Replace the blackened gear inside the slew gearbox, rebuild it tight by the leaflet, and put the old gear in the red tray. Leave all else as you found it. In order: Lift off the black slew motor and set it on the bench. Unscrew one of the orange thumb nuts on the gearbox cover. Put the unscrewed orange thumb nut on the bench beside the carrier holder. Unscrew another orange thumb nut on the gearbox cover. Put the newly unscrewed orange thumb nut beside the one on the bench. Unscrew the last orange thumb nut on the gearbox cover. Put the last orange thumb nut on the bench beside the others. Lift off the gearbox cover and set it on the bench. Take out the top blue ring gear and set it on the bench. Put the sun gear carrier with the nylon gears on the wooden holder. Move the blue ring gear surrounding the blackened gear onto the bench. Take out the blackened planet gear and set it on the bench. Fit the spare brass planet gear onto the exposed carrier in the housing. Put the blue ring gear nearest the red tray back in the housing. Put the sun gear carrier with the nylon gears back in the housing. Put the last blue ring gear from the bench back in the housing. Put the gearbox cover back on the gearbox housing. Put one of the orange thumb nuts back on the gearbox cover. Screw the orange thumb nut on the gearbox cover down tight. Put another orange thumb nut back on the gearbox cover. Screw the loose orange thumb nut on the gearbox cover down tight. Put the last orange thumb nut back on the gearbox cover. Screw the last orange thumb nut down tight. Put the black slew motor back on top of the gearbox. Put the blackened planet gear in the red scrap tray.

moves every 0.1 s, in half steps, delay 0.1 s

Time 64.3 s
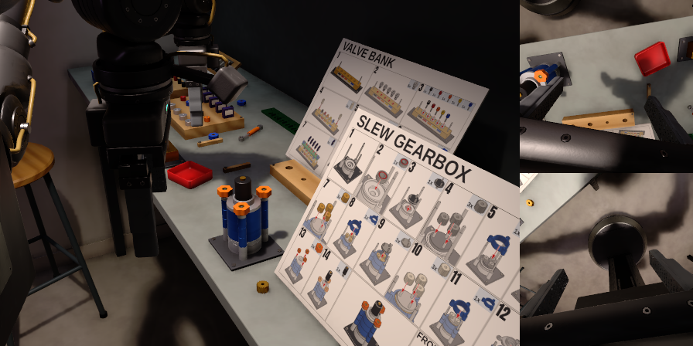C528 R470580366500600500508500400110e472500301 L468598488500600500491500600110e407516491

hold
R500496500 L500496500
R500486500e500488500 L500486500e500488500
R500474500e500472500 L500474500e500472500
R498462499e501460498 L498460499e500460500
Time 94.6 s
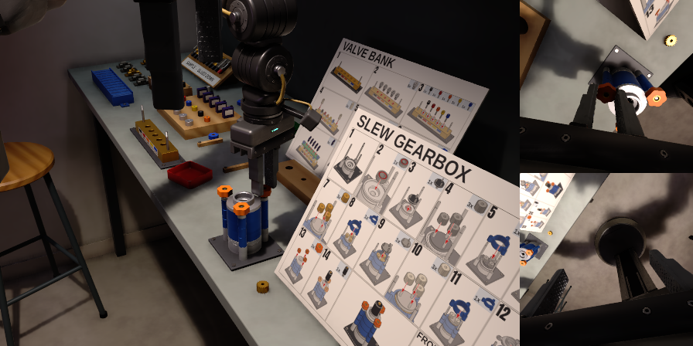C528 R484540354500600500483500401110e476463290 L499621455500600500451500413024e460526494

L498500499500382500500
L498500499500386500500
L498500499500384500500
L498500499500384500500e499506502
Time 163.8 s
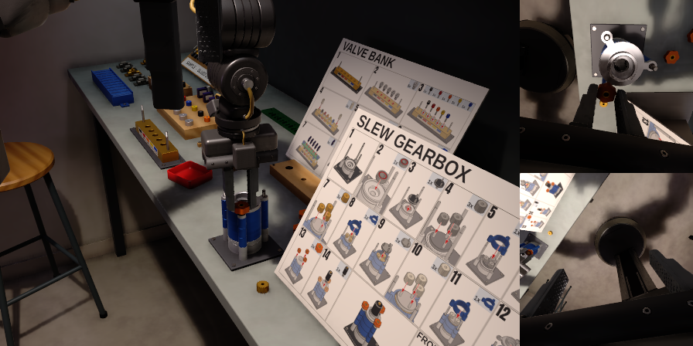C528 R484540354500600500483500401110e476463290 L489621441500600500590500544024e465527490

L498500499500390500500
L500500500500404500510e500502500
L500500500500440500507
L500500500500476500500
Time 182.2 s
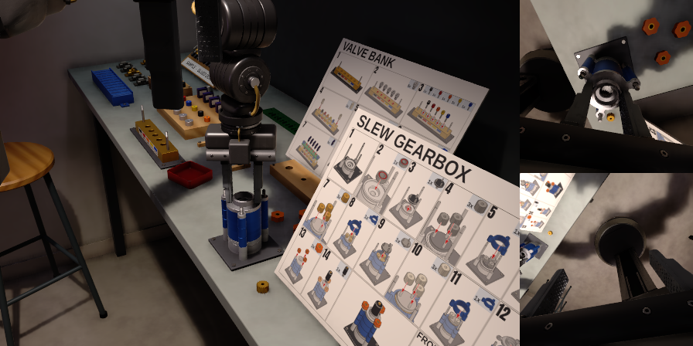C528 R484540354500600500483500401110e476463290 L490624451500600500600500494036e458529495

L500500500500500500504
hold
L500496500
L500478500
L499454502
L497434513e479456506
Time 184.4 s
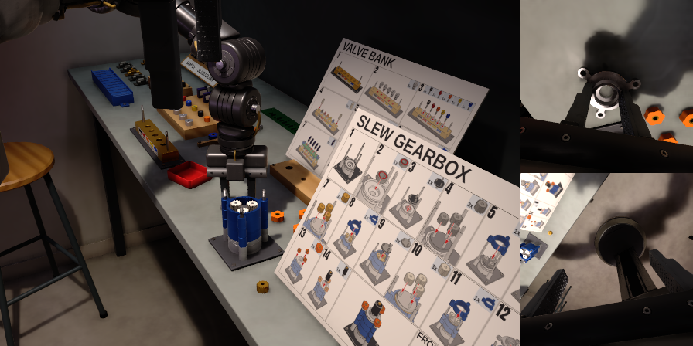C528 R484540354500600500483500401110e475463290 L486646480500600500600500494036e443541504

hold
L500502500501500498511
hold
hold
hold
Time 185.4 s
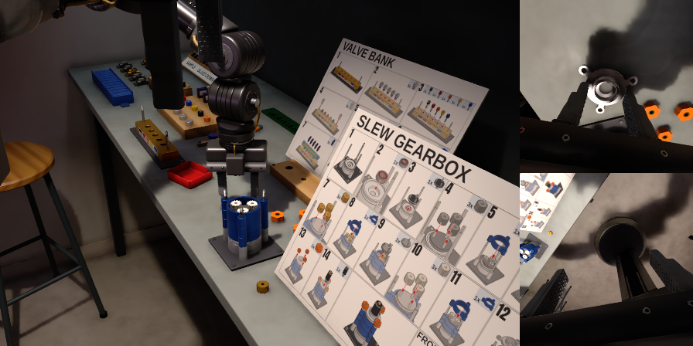C528 R484540354500600500483500401110e475463290 L486640480501600500600500494047e440537505

L503404471
L505416447
L510432422e538462483
L511446410e556456471
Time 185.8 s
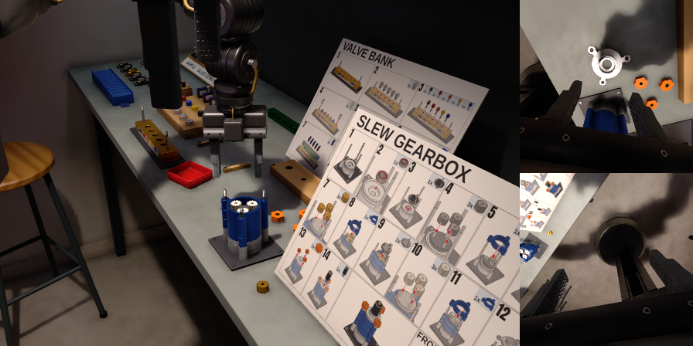C528 R484540354500600500483500401110e475463290 L487621473501600500600499495069e442530504

L512456403e569454461
L511468407e569462459
L507510430e557492467
L502552460e541524477
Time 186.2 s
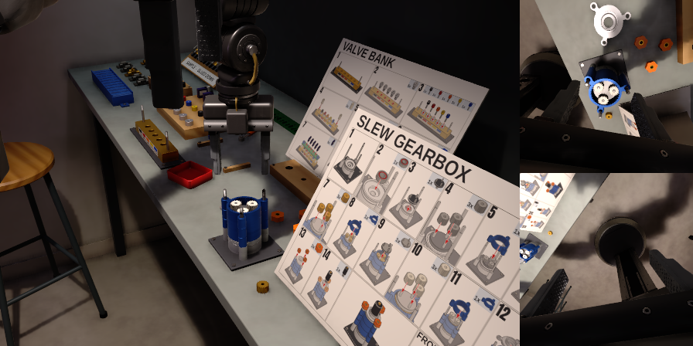C528 R484540354500600500483500401110e476462290 L489613454500600500600500495069e455523496

L502570486e526538485
L501564496
L500548500498502499500
L500530500500502497495
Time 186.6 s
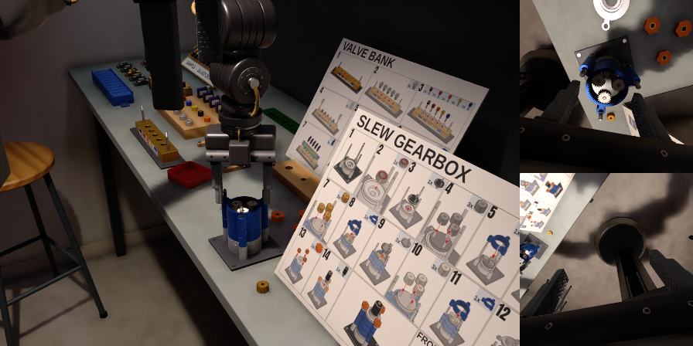C528 R484540354500600500483500401110e475463290 L490627450500600500600500495069e459530494

L500516500e499520502
hold
L500500500500500500495
hold
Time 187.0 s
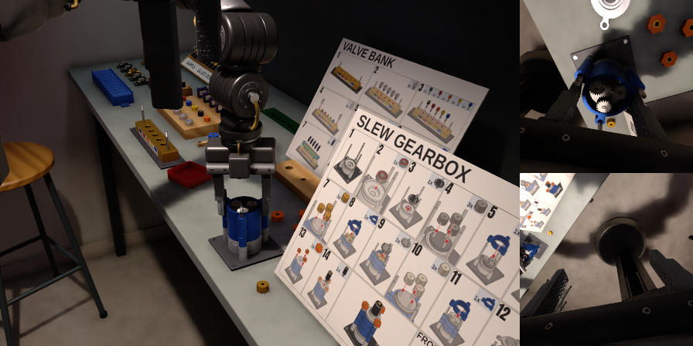C528 R484540354500600500483500401110e475463290 L490630450500600500600500494059e459533495

L498498499500500500495
hold
L500498500500500500495
hold
L501500498500500500504
hold
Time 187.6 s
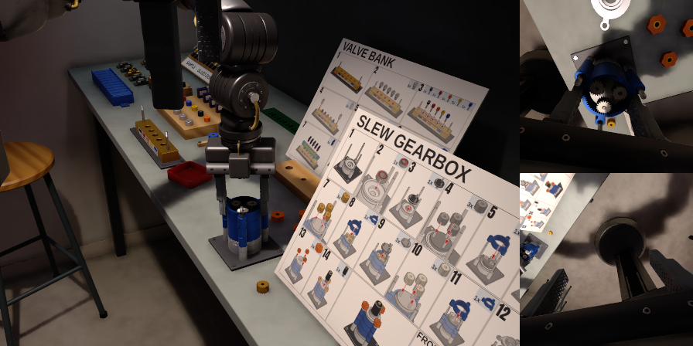C528 R484540354500600500483500401110e475463290 L490630450500600500600500494058e459533495

hold
L498476499
L498454499
L500436500
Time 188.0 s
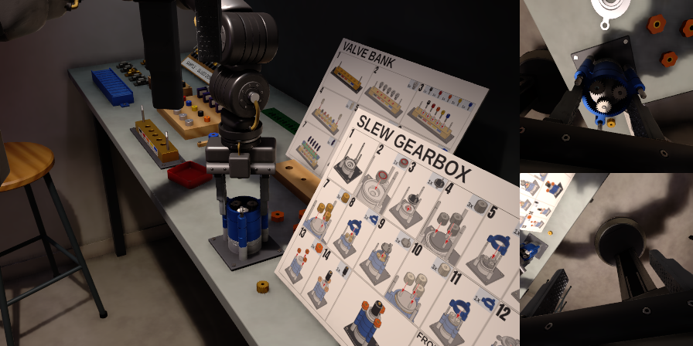C528 R484540354500600500483500401110e475463290 L490627450501600500600499494058e458530495

L499432507
L502446535e469464515
L506468568e455466522
L509496591e448488527
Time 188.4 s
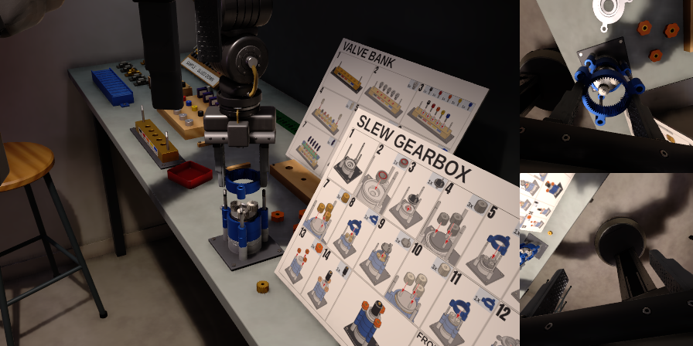C528 R484540354500600500483500401110e475463290 L490615455500600500600500494058e452523498

L510516603e451510527
L510526606e459522523
L512528604e466524519
L511530601
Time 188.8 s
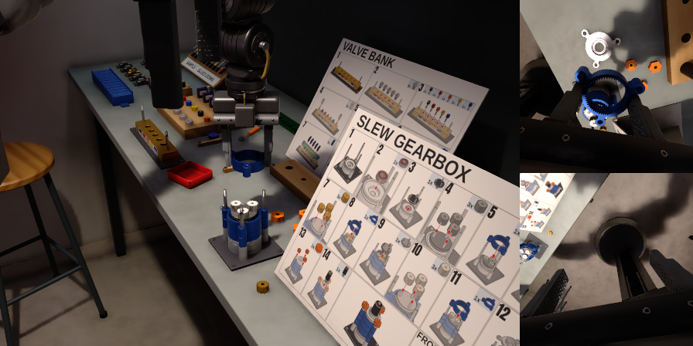C528 R484540354500600500483500401110e476462290 L492618476500600499600500494058e443526504

L510530600
L510534600
L508542593
L507566566
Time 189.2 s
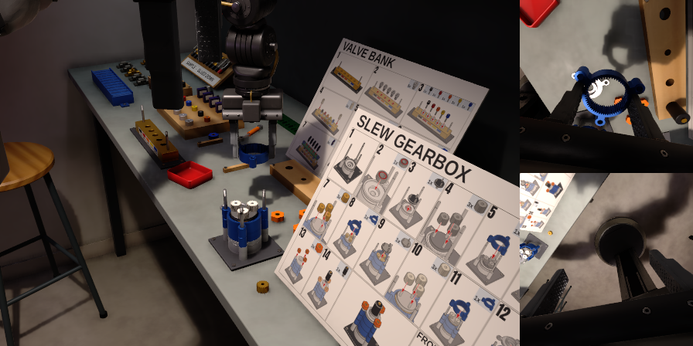C528 R484540354500600500483500401110e475463290 L494625497500600499600500494058e440531505

L506586536
L502590513
L502580501
L500556497
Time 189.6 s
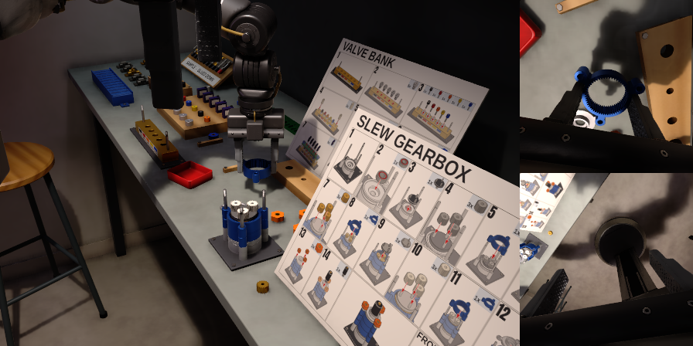C528 R484540354500600500483500401110e475463290 L495641504500600500600500494058e445539503

L500532497
L498514499
hold
hold
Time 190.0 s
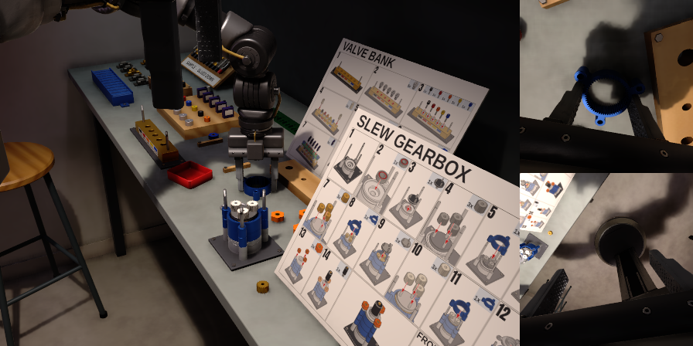C528 R484540354500600500483500401110e475463290 L495647504500600500600500494058e446541503

hold
L501502498500500500511
hold
hold
hold
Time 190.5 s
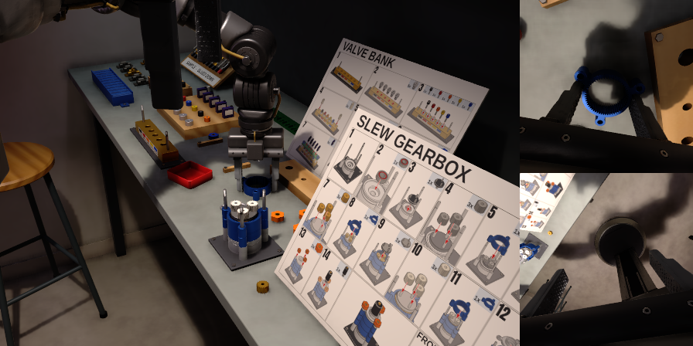C528 R484540354500600500483500401110e475463290 L495648504500600500600500494069e446541503

L500494500
L500474500
L500450494
L496434471
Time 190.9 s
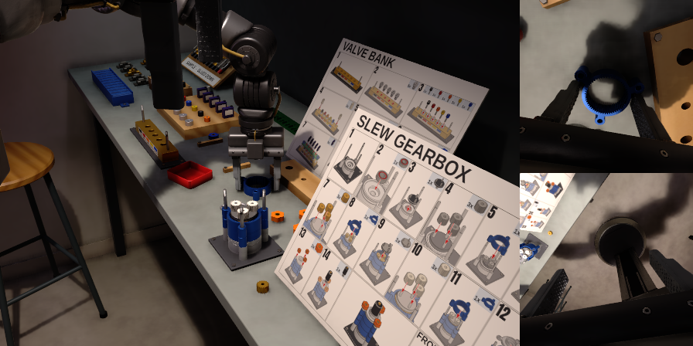C528 R484540354500600500483500401110e475463290 L495645504500600500600500494069e444539503

L494430442500500500495
L490436419
L491442406e501472498
L490448400499500502495e514474493
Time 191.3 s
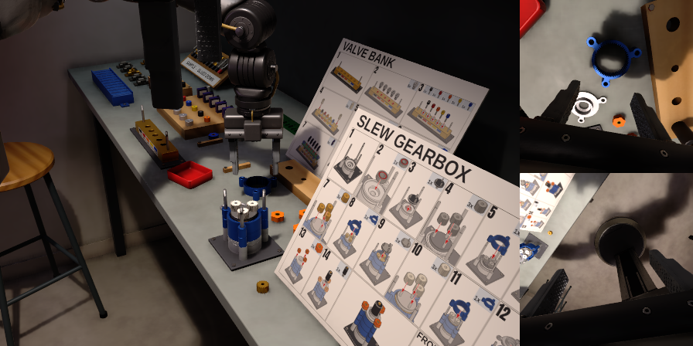C528 R484540354500600500483500401110e475463290 L494631491501600500600499494064e441533505

L489448399e524470487
L489448399499500502496e529472485
L490448397
L490450394
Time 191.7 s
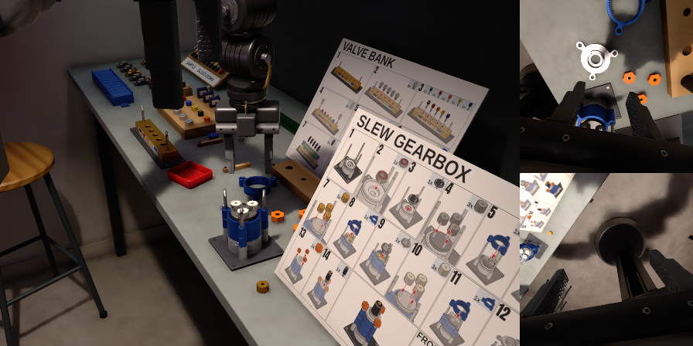C528 R484540354500600500483500401110e475463290 L492620470501600500600499494056e447527502

L490460400e554458464
L491504424e552476466
L495548454
L497572479
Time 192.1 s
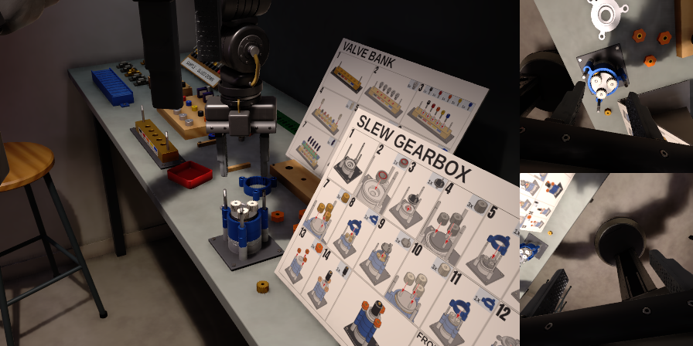C528 R484540354500600500483500401110e476463290 L490616452501600500600499494056e457524496

L500568494
L500552500500500500500
L498534499500500500495
L498518499
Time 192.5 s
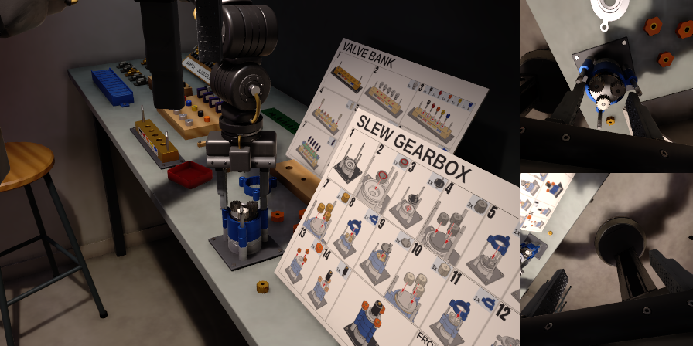C528 R484540354500600500483500401110e476463290 L490629451500600500600500494056e460531494

hold
L500500500500500500495
hold
L500500500500500500495
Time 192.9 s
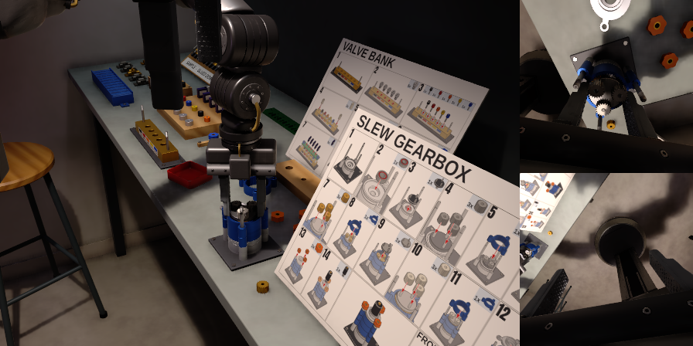C528 R484540354500600500483500401110e476463290 L490630451500600500600500494046e460532494

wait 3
L500500500500500500495
hold
hold
L500476500
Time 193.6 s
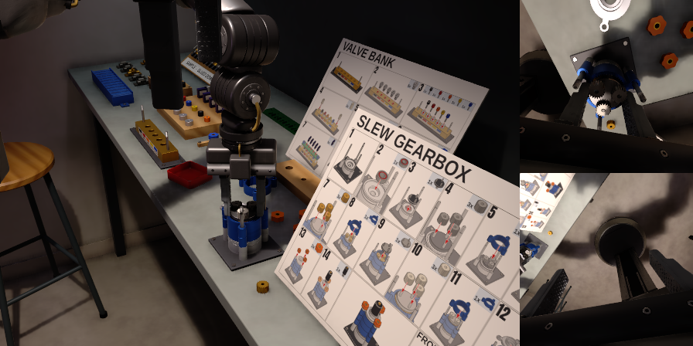C528 R484540354500600500483500401110e476463290 L490630451500600500600500494044e460532494

L500454500
L498434499
L498428499
L502418501500504500500
